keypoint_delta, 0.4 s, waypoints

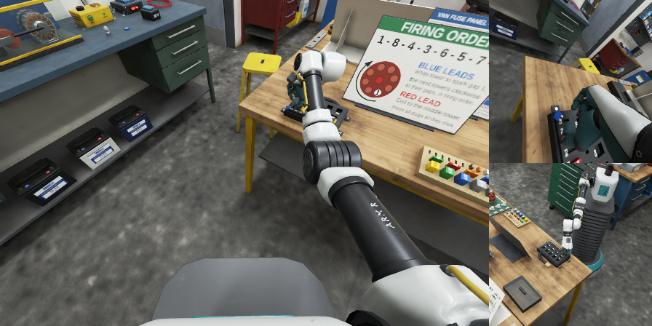R 195 471 640, -1 100 2, -30 -2 95, 15, tips 17 26 107, 17 68 108, 6 44 74, -10 41 66, -21 39 59. Base. Camera 530, 0 81 59, 100 0 0

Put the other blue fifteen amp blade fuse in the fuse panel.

R500490500501500496498500505t500500500i500500500m500499500r500500500l500500500
